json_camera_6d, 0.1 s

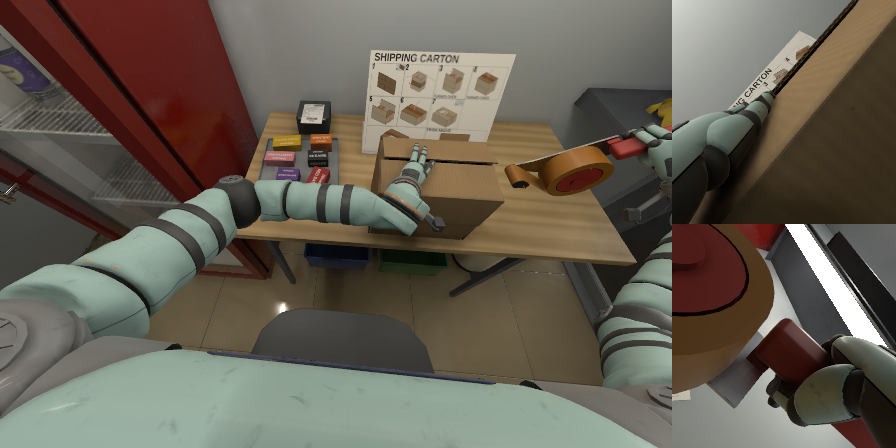R 608 -187 464, 1 -75 66, -62 -52 -58, 0, tips 27 56 84, 17 40 96, 4 29 72. L 178 -98 549, 17 8 98, -30 95 -3, 25, tips 45 -89 61, 23 -123 79, 3 -129 85. Base. Camera 573, -1 -51 -86
{"right": {"position": [0.608, -0.187, 0.464], "rotation": [-0.781, 0.403, 0.477, -0.624, -0.521, -0.583], "gripper": 0.000, "thumb": [0.027, 0.056, 0.084], "index": [0.017, 0.040, 0.096], "middle": [0.004, 0.029, 0.072]}, "left": {"position": [0.178, -0.098, 0.549], "rotation": [0.940, 0.287, -0.185, -0.297, 0.954, -0.027], "gripper": 0.025, "thumb": [0.045, -0.089, 0.061], "index": [0.023, -0.123, 0.079], "middle": [0.003, -0.129, 0.085]}, "base": [0.000, 0.000, 0.000]}

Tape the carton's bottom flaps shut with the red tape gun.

{"right": {"position": [0.601, -0.179, 0.479], "rotation": [-0.788, 0.404, 0.464, -0.615, -0.527, -0.586], "gripper": 0.000, "thumb": [0.024, 0.070, 0.071], "index": [0.016, 0.028, 0.088], "middle": [0.003, 0.026, 0.067]}, "left": {"position": [0.177, -0.092, 0.559], "rotation": [0.939, 0.291, -0.181, -0.303, 0.952, -0.038], "gripper": 0.025, "thumb": [0.048, -0.087, 0.063], "index": [0.022, -0.120, 0.083], "middle": [0.004, -0.129, 0.086]}, "base": [0.000, 0.000, 0.000]}
